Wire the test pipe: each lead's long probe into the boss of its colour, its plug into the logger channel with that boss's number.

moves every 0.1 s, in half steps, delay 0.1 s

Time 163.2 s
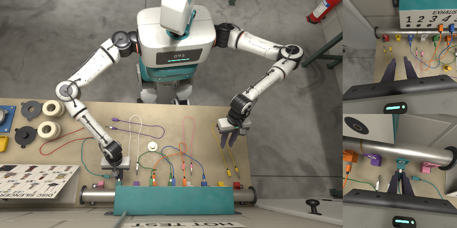C571 R459791261499592460400500501012e414707342 L588738295507590458401500484029e638672374

R500496503
hold
hold
hold
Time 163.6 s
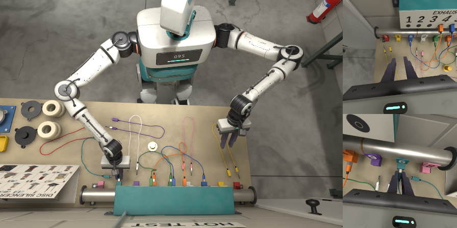C571 R459791261500591458400500501012e412707343 L588738295507590458401500484029e638672374

R500496503500500500517
hold
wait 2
R500498503
hold
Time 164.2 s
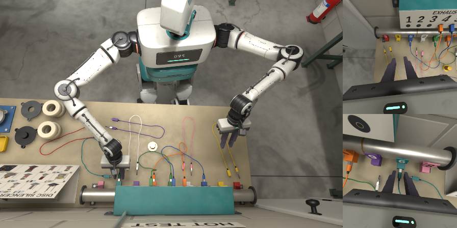C571 R459790261500591458400500501029e412707344 L588738295507590458401500484029e638672374

R499490506
R499466518
R498450527
R499448531
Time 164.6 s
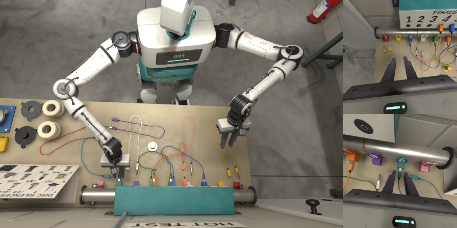C571 R459787263500591458400500501029e410706345 L588738295507590458401500484029e638672374

R497460525501492502500
R488476514501482502500
R479492506501474502500
R476500501501466504500
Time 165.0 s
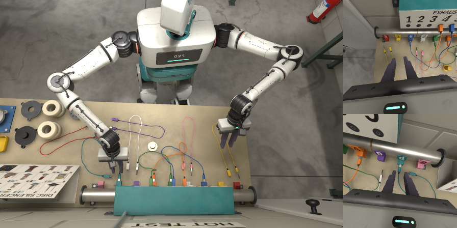C571 R457778268502591458400499494029e406703350 L588738295507590458401500484029e638672374

R474504500502462506500
R473504498501462504500
R473504498501464504500e488492514
R473504498499464506500
